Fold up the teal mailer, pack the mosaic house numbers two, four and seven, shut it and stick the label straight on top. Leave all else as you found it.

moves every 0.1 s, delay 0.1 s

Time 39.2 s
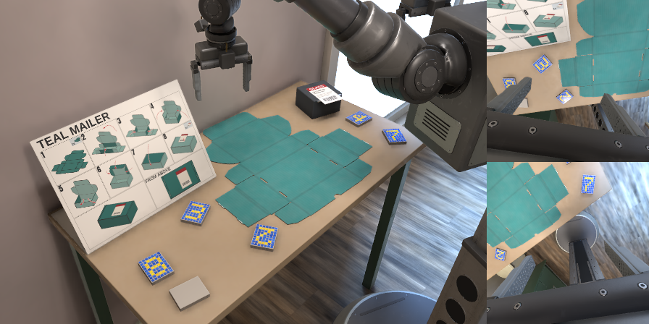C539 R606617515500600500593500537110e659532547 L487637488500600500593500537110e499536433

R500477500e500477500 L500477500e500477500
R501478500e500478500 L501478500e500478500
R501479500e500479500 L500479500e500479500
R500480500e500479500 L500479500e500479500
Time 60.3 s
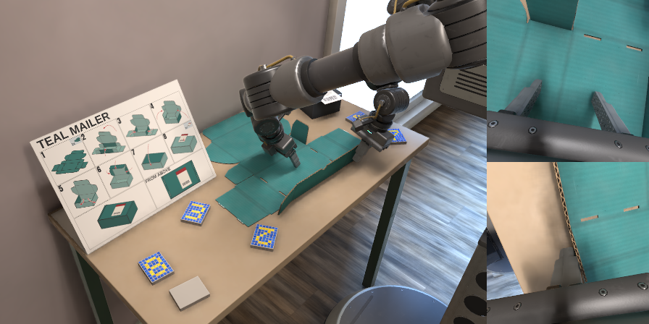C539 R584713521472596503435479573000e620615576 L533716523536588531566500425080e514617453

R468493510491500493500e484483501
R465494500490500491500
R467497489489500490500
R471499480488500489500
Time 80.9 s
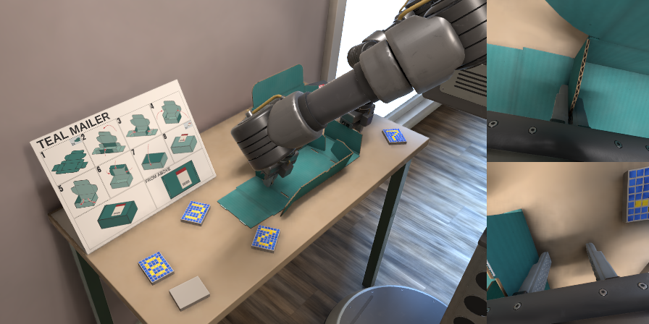C539 R586716548491599504574504567056e636620581 L518716494481596522575500566003e509625424

R490489493493498512500
R489488493491498515500
R488487492490498518500
R486486492490497519500
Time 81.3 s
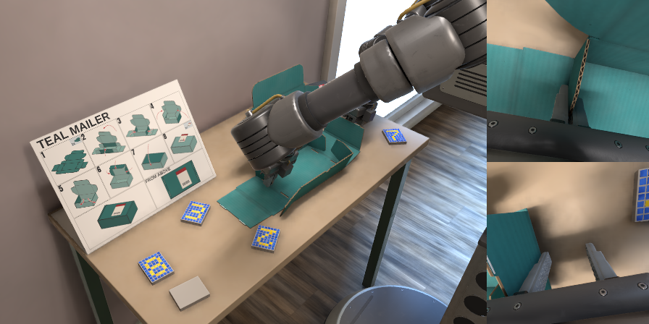C539 R584712546474596492570525567056e648619586 L518716494481596522576500565003e509625424

R485486491490496519500
R484487490490496518500
R482486488489496518500
R482486487490497517500e518504499
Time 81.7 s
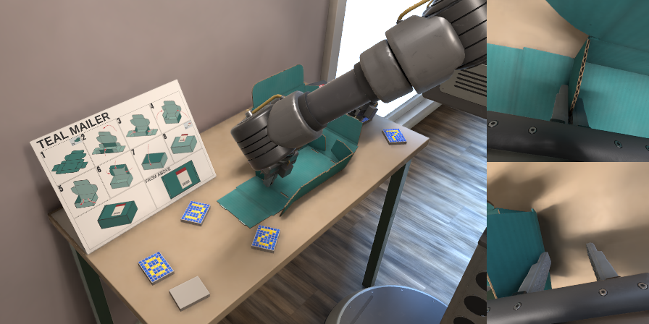C539 R578706542452585477558550565058e660620588 L518716494481596522576500565003e509625424

R483486485490497515500
R484487483491497513500
R483488481493498510500
R483490479495498507500
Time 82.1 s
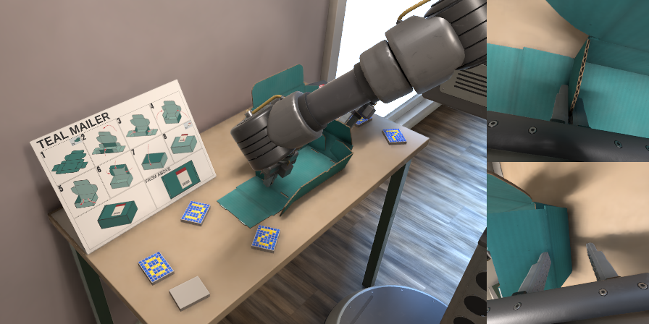C539 R572701535439571465545567559058e663622586 L518716494481596522576500565003e509625424

R483491481497499503500
R483492482500500500500
R483494485503501497500
R484497487506502494500e472499496
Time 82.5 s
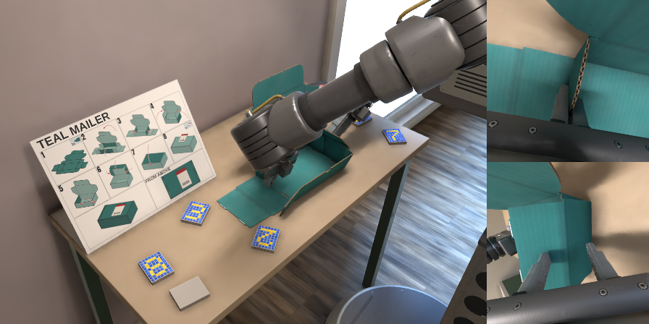C539 R565697528438570465543568559058e657625584 L518716494481596522576500565003e509625424

R487501491508503491500
R489504493511503489500
R493506497513504487500
R495506498514505486500
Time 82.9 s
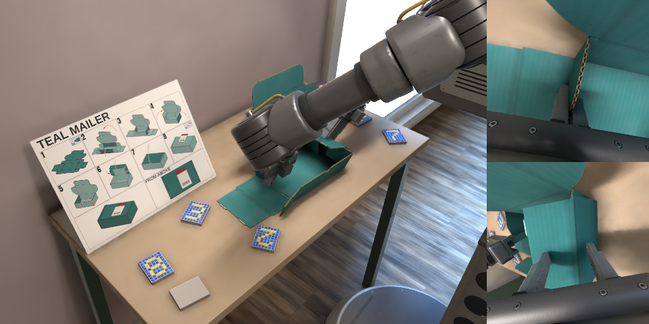C539 R562698525446581476553555565057e648624582 L518716494481596522576500565003e509625424

R495508500514505486500
R495511501515505486500e451497479
R494514501515505487500
R493518501516506488500e457509465
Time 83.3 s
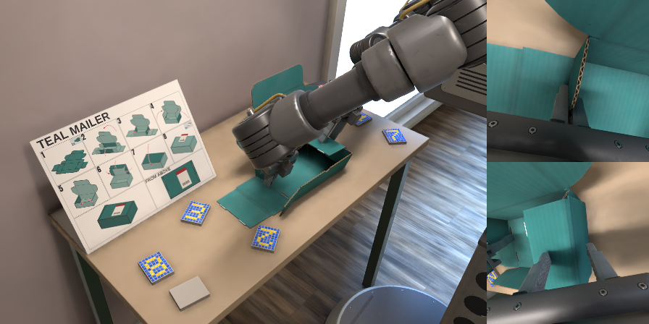C539 R562699525462593498566528570057e627622575 L518716494481596521575501566003e509625424

R492523502516506490500e468518460
R491527503515506491500e476523458
R496503502500500499500 L496503503501500500500 B500500500
R496503502500500499500
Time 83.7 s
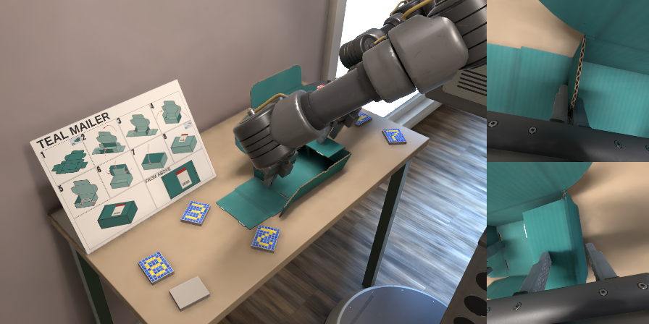C539 R561698524466594506568520570057e622624571 L517716494481596520575501566004e509625425

R496504502
L500503501500501500500
L501503500
L500500500500500500500
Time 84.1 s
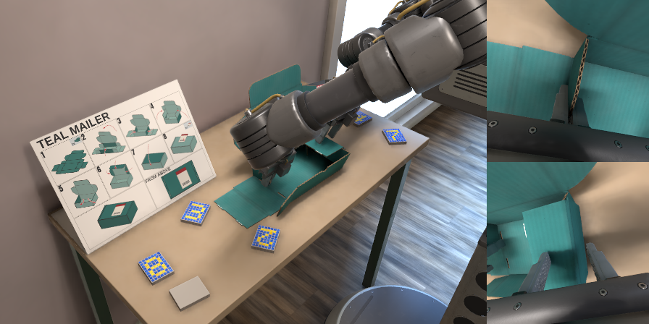C539 R560698525466594506568520570058e622624570 L516716495481596521574501567003e509625425

hold
R500504501500500499497
hold
L500500500500500500500
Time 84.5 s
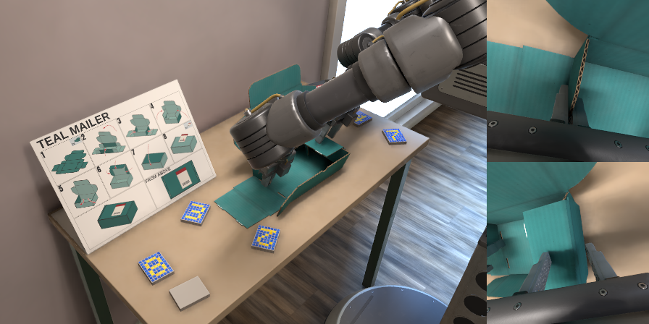C539 R560698524466594506568520570055e622624570 L516716494481596520574501567003e509625425

hold
R501504502
hold
L500500500500500500515
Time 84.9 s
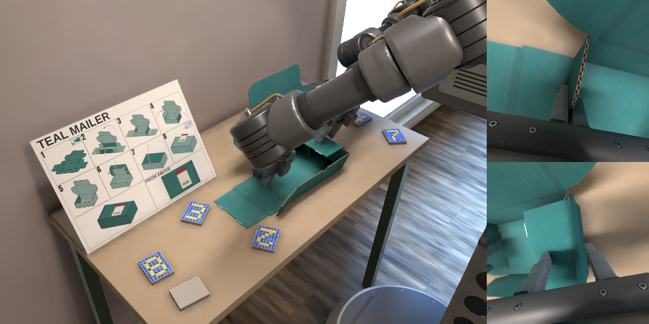C539 R560698524466594505568520570055e622624570 L516716494481596520574501567003e509625425

L501501500500501500500
R501504502501501500500e503506497 L501503501
Re504507496
L502503501501501500500
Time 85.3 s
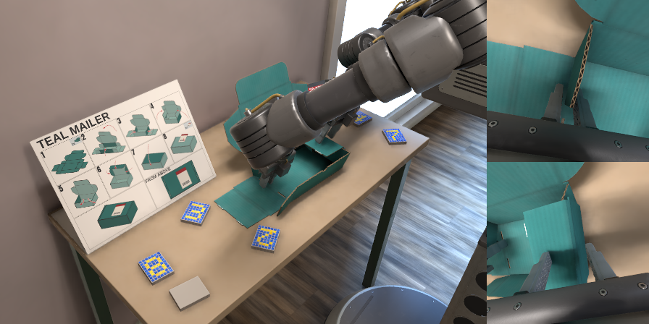C539 R560698524466594506569521570055e622624570 L516716494481596520574501567017e509625425

R501505501499500500500 L502501501500501499500
R501505501498500501500e512507501 L502499501498500498500
R501506502497500503500e519509504 L501496501496500496500
R501506501495500505500 L500492501495500494500
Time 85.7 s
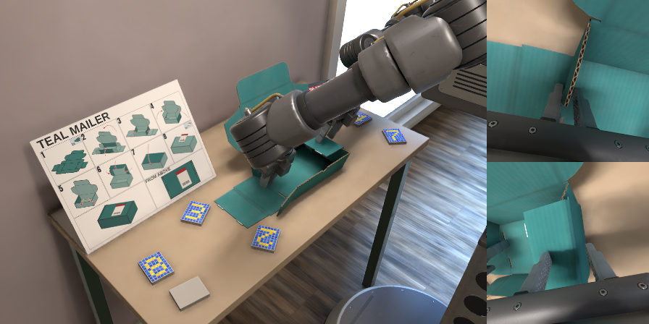C539 R560698524463593503568525569055e627627571 L517715495484597518575500566018e509624426

R501506502495500505500 L500491500494500494500
R501506502496500504500 L500492500495500496500
R501505502498500502500 L500496499497500498500
hold
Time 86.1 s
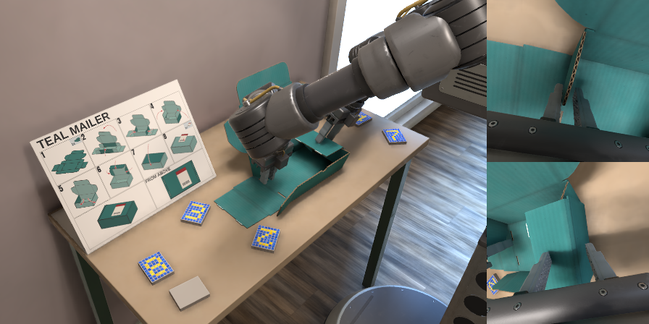C539 R560699524457590497566534567055e633628574 L517713494489599512575500566018e508622430

L499500500
hold
hold
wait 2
L501500501
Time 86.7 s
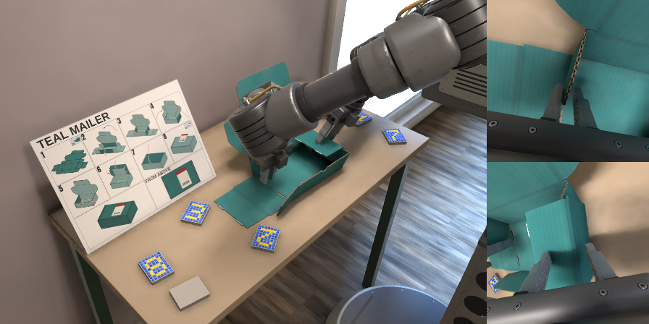C539 R560699524456590497566534567055e634628574 L517712494490599512575500566018e508622430

hold
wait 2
L500500500500500500495
hold
hold
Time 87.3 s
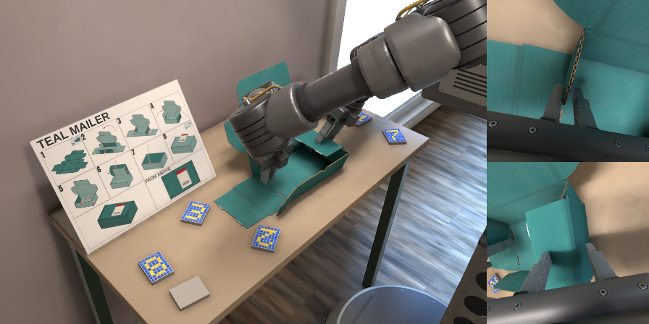C539 R560699524456590497566534567055e634628574 L517712494490599512575500566018e508622430

L500501500500500500495
L500501500500500500496
L500500500500500500497
L499500500500500500497
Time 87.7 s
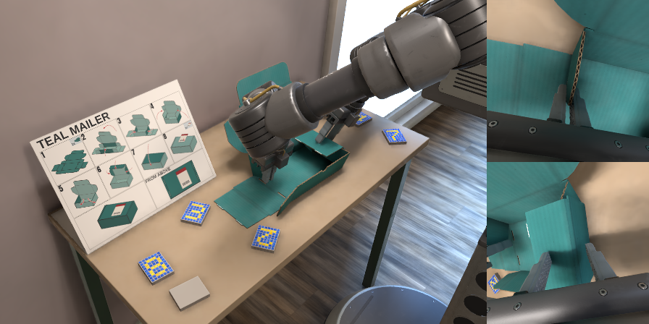C539 R560699524456590497566534567055e634628574 L517712494489599512575500566005e508622430

hold
hold
hold
L501500501500500499497
hold
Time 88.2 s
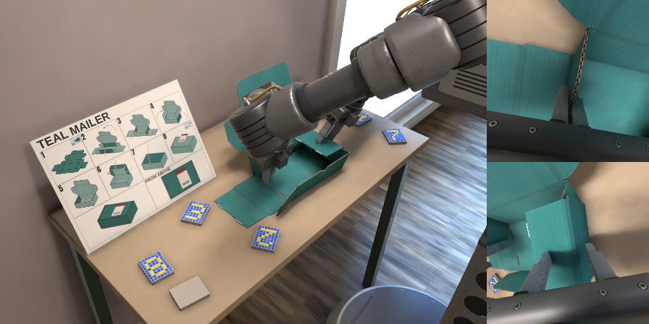C539 R560699524456590497566534567055e635628574 L517712494489599512575500567003e508622430

hold
R500504501500499500500 L501501501501500501505
R499504502498498500500 L501503501503501502500
R499503502496497502500 L502505500505501504500
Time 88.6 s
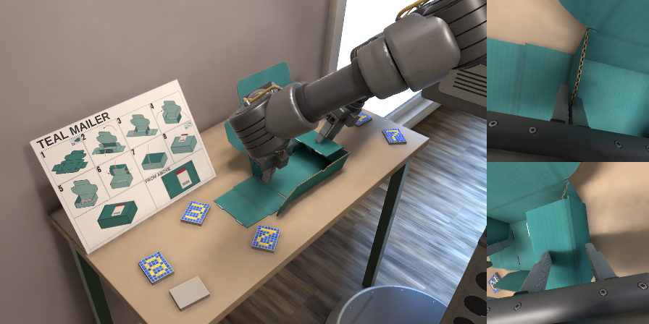C539 R560699524456590495565536568055e635628575 L517713494487598513574501567002e509623429

R498502502494497503500 L502507499506501505500
R498502502492496505500 L502508498506501504500
R498501502492496505500 L502509498504501503500
R499500502494497505500 L502508498502500501500
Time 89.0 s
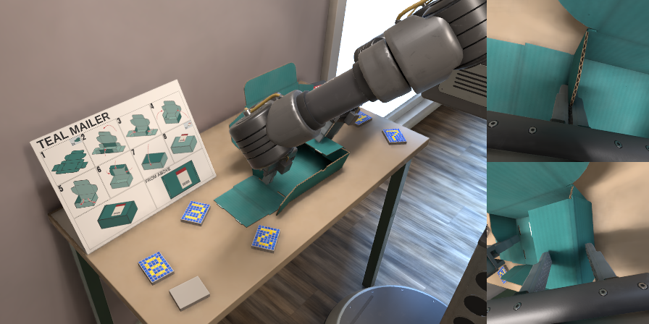C539 R559699525451586483558546567055e642628577 L517714494480596522575500566003e509625423

R499499502496498504500 L502508498
hold
hold
hold
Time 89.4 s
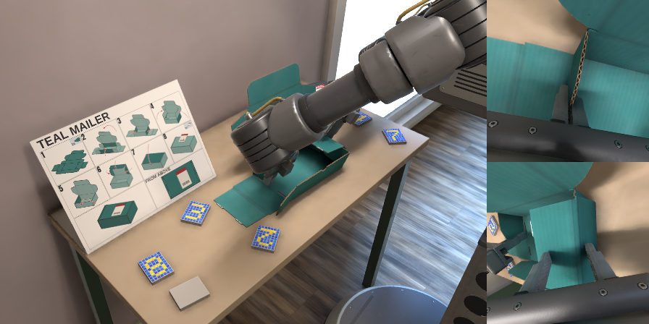C539 R559699525448583479555551566055e644628578 L517715494479595523574500567003e509625422

hold
L501507498499501498500
R499501500500501499500 L501507498499501499500
R499502501501501499500 L501508498500501500500
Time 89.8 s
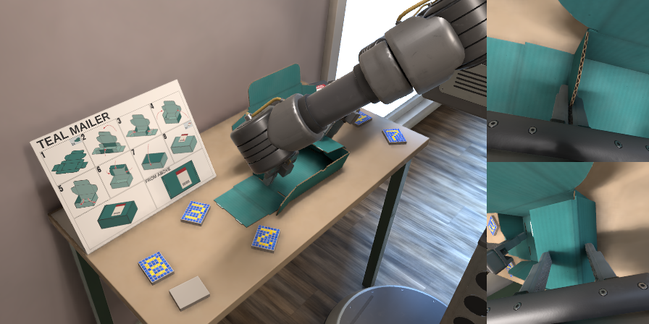C539 R559699525449583480556551566055e644628578 L517715494478595524574500567003e509625422

R499502501502501498500 L501508498501500500500
R499503501505502496500 L501509498501500500500
R498504501507503493500e478497494 L501509498501501500500
R497507500509504490500e467497489
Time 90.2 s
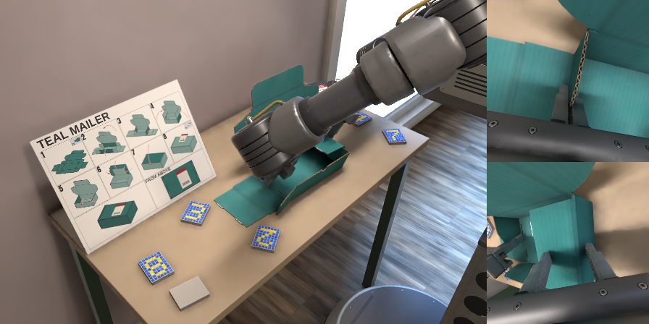C539 R559699525453587486560544567055e640627577 L517716494475593527574500567003e510626419

R496509500512505488500e460498482
R495512501514505487500e455501474
R494516502516505487500
R494521503516506489500e464511463
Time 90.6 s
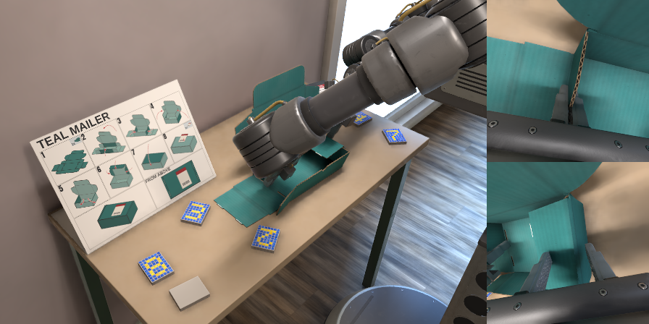C539 R559700525466594503569523569054e625626570 L517716494475593527574501567003e510626420

R493526504516506491503e475517460
R496502502500500499500e500500500 L496503502500500499500
R496503502497499500500e503497507 B500500500
R495505502499500499497
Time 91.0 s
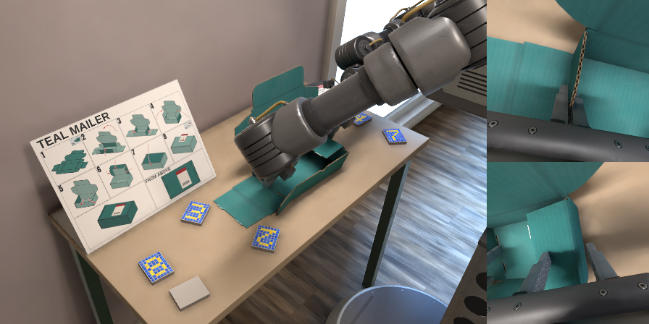C539 R559699526467594507570519569057e623627568 L517716494475593527573500568003e510626420

hold
hold
R500504501
hold
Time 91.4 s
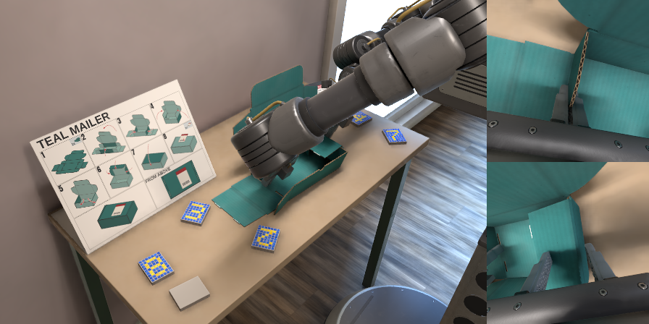C539 R558699525468594509570517569054e622627567 L516716495475593527573500568003e510626420

hold
hold
hold
hold
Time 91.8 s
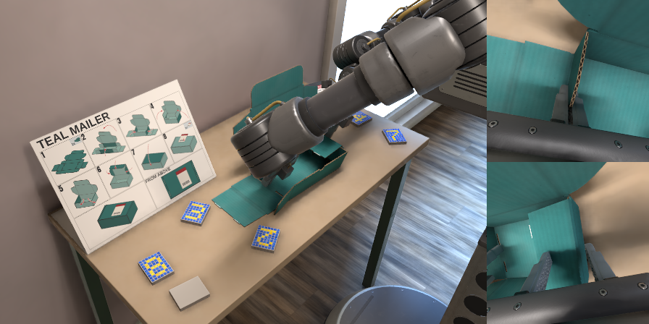C539 R558699526468594509570517569054e622627567 L516716495475593527573500568003e510626420

hold
hold
hold
hold
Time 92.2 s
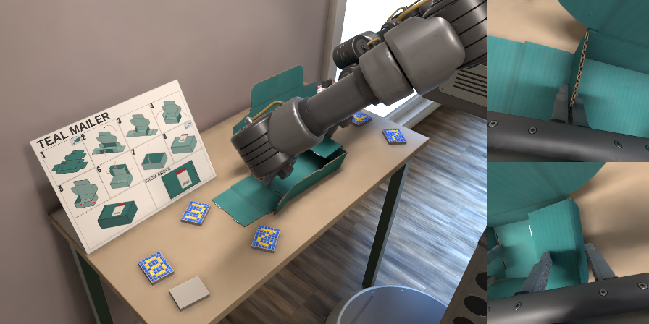C539 R558699526468594509570517569054e622627567 L516716495475593527573500568003e510626420

hold
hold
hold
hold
